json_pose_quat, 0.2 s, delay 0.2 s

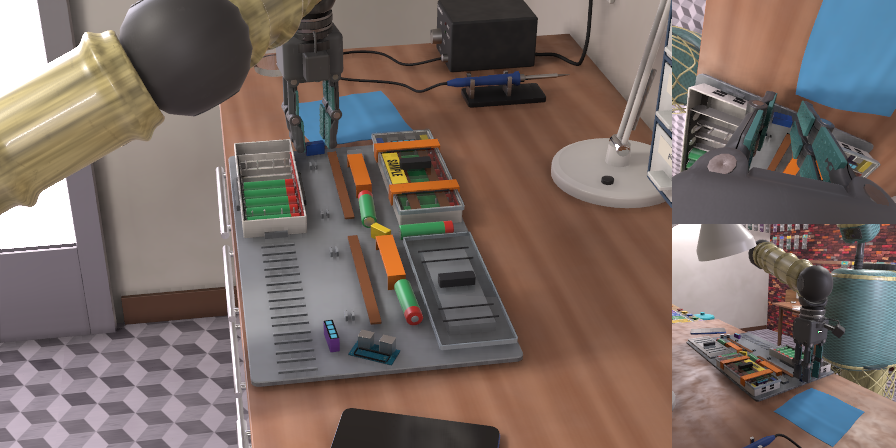R 656 352 38, 0 0 -100, 98 19 0, 31. Camera 618 -1033 713, 4 86 -51, 100 -6 -2
{"arm": {"position": [0.656, 0.352, 0.038], "rotation": [0.000, 0.635, 0.773, 0.002], "gripper": 0.031}}

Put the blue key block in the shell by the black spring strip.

{"arm": {"position": [0.657, 0.352, 0.039], "gripper": 0.016}}
